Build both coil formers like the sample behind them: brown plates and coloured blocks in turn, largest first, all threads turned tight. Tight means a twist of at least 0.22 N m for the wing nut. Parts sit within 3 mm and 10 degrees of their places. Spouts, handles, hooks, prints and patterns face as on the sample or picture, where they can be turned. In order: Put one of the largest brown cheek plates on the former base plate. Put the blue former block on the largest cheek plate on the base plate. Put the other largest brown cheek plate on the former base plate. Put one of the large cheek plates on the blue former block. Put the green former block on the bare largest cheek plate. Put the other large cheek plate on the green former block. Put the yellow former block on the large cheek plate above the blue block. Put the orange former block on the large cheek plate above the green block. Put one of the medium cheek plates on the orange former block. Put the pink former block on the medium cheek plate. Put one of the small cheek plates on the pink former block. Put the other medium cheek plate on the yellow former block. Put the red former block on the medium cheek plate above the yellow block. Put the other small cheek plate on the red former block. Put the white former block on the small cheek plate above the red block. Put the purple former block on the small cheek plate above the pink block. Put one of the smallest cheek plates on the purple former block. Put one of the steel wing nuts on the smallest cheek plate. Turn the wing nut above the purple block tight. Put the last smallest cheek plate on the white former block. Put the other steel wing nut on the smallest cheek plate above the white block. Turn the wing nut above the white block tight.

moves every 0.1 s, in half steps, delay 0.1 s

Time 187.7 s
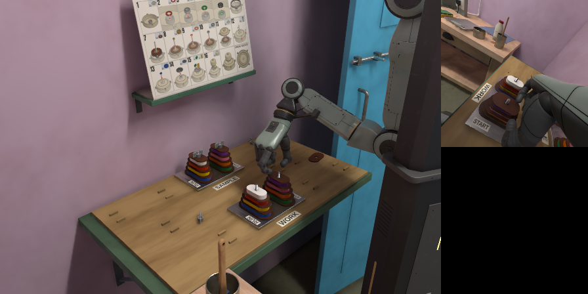C527 R541668533509599490424500435027t522524628i522588630m508552589r487548579e622635513

R492512602514498511500
R490514604514498511500t500501500i500498500
R489514602514496511500t500505500i500495500
R489514602514496511500
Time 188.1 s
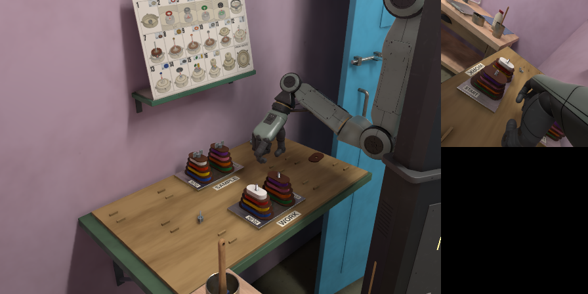C527 R538671556500600500425500434027t522524628i522588630m508552590r487548580e614635520

R490514604514498511500t500504500i500495500
R492514602514498511500t500503500i501495500
R492514602514498511500
R490516604514498511500t500502500
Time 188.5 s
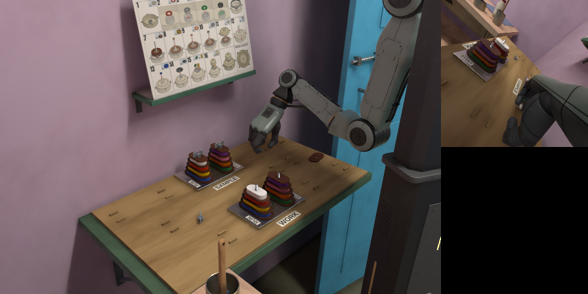C527 R536674579492599509427500432018t522530628i523582630m508552590r487548580e608634530

R489516602513498512500t500502500
R489516602513498512500t500499500i500499500
R490516601514498511500t500503499i500495499m500500498r500500498
R491516599514498511500t500501500i499500500m500500501r500500501
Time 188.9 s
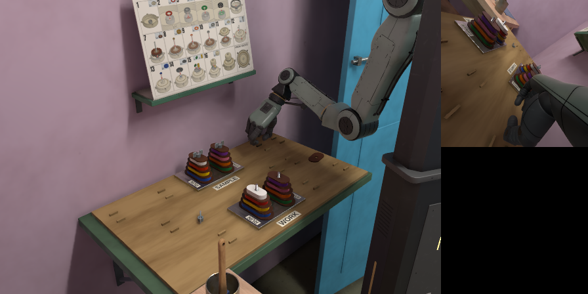C527 R533677603482597518428499431015t522532628i523579630m508552590r487548580e603631543

R491518591512498511500t500503499i500498499m500500499r500500499
R492518578510498510500t500500501i500503501m500500501r500500501
R494518555510498507500
R495516534507500504500
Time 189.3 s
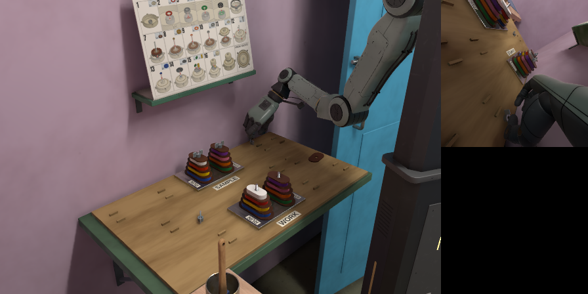C527 R531681623474593525429499429012t523534628i523578630m508552589r487548579e600626556

R498510514
R500502503
hold
hold
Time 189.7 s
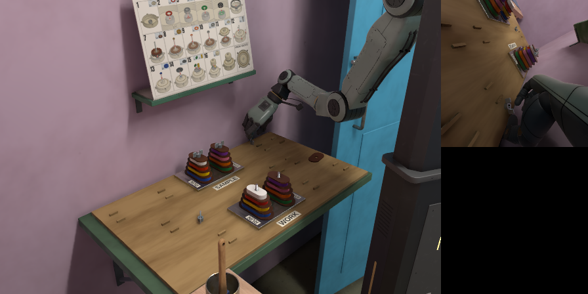C527 R530684628473592527429500429013t523533629i524580631m508552589r487548580e599624559

R496506496
R491512495
R490514490
R488514489
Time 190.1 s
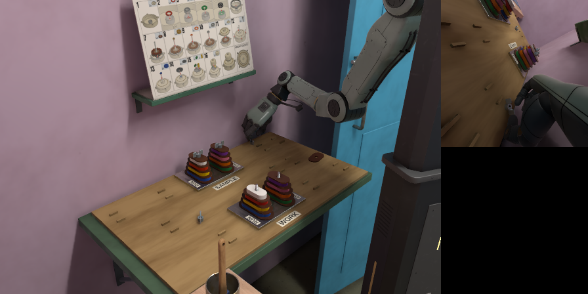C527 R529685627473592528429500429013t523533629i524580631m508552589r487548580e599624559

R490522490
R491526495t500502500i500498500
R496522496t500505500i500495500
R499514499i500495500
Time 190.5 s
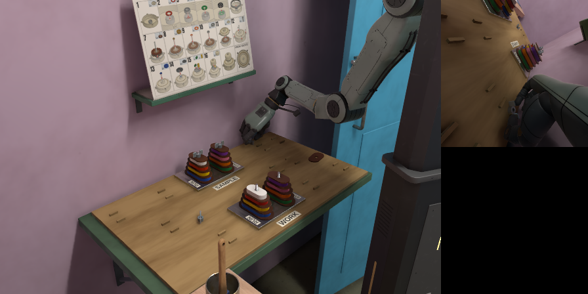C527 R527690625473592528429500429013t523534629i524579631m508552589r487548580e598624558

Ri501495500
Ri501495500
Rt500501500i501495500
Rt500502500i501495500
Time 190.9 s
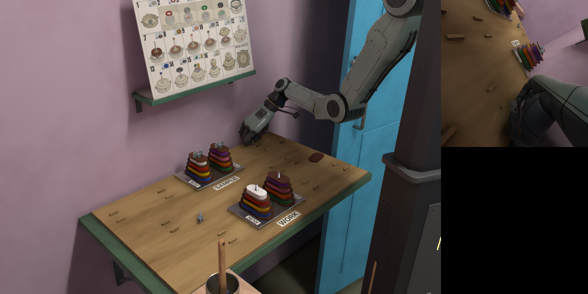C527 R527691625472592528429500429006t523538629i524575631m508552589r487548580e598624558

Ri500495500
Rt499503500i500495500
Rt500500499i500499499
R503504503t500502498i500497498m500500498r500500498
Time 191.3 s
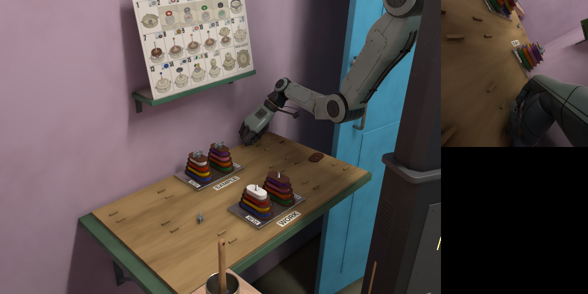C527 R527691625472592528429500429004t522539629i524573631m508552589r487548580e598624558

Rt501504497i501495497m500500496r500500496
Rt501504498i501495498
R503500500m500500496r500500496
Rm500500496r500500497
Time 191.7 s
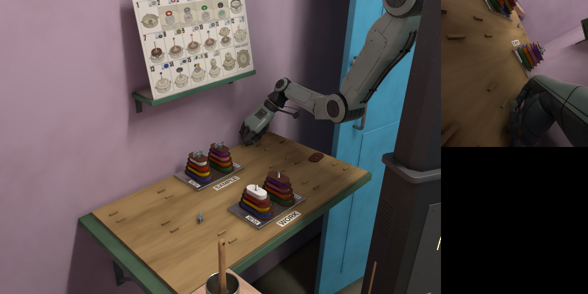C527 R527691625473592528429500429003t522540628i524572629m508552586r487548576e598624558

R500500500i500497499m500500496r500500497
R500498500t500501500i500499500m500500496r500501497
R500486500
R503468497500498500500r500502499
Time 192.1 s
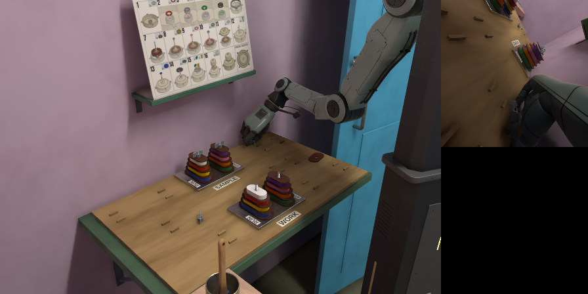C527 R527691625473592528429500429003t523540628i524572630m508552581r487549572e598624558

R507448490500496500500m500500501r500501500
R512432481497494500500r500500501
R516422474497492500500t500502499i500498500
R519420471499492499500t500503498i500497499m500501499r500500499
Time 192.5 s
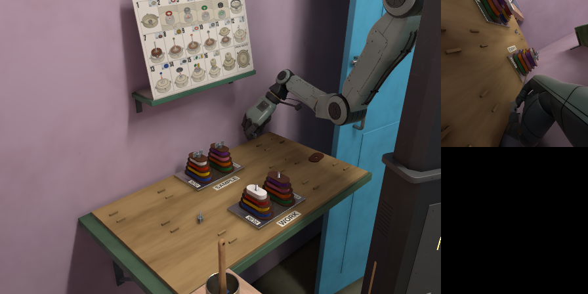C527 R529680623472592527431500427004t522539629i524572630m508552581r487550572e599626556

R519426471497492497500m500501498r500501498
R518436475497492497500t501504498i501496498m500501497r500501497
R512454481499494499500m500500497
R508470488499496499500m500500497r500501498
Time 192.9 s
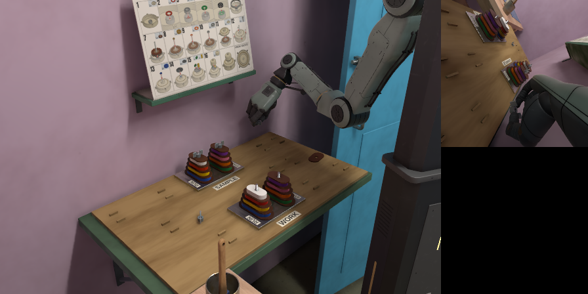C527 R533664617471593524436500423003t522540628i524572630m508553579r487551570e600627553

R503486494t500504499i500495499
R501496499497498500500i500496499m500501499r500501499
R500500500t500502500i500498500
Rm500500503r500499502
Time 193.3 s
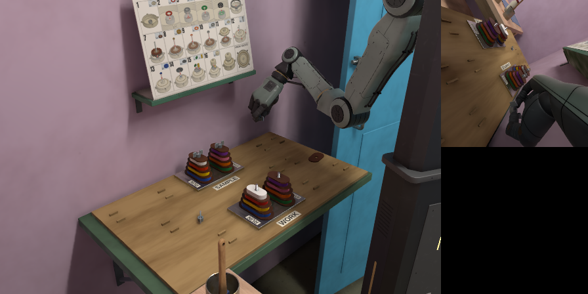C527 R534660615471593523438500422003t522540628i524571631m508554576r487552568e600627554

Rm500499504r500498503
Rm500499504r500498503 B495500501
Rr500499502 B487500503
B478500506
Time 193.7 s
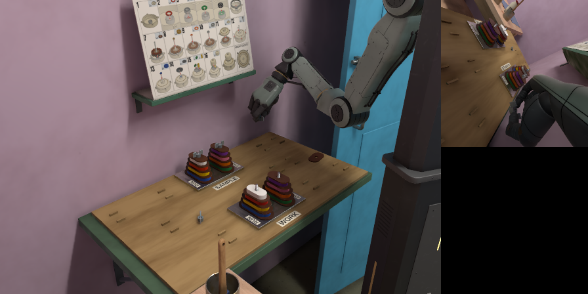C527 R534660615471593522438499422004t522539629i524571631m508553580r487550571e601627553

B470500508
B462500510
B455499511
B450499513
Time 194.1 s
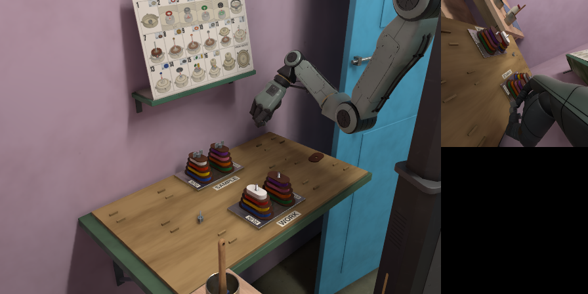C527 R535660600471593522439499420004t522539629i524571631m508553581r487550572e603627541

B446499513
B442499513
B440499514
B440499514
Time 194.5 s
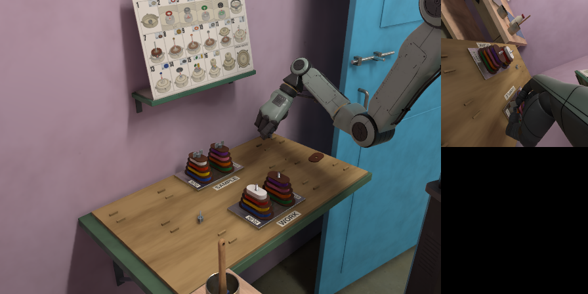C527 R538660574470593520443499418004t522539629i524571631m508553581r487550572e608627517

B441499514
B443499513
B447499513
B452500512
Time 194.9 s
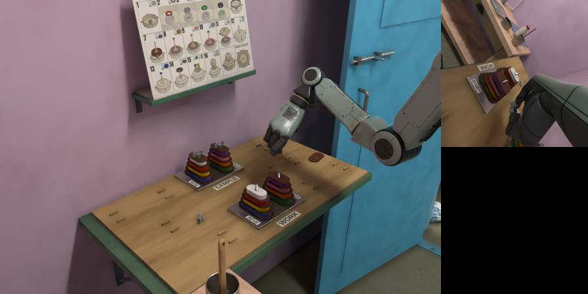C527 R543660544469593519447500415004t522539629i524571631m508553581r487550572e616627491

B458500510
B465500509
B473500508
B481500505
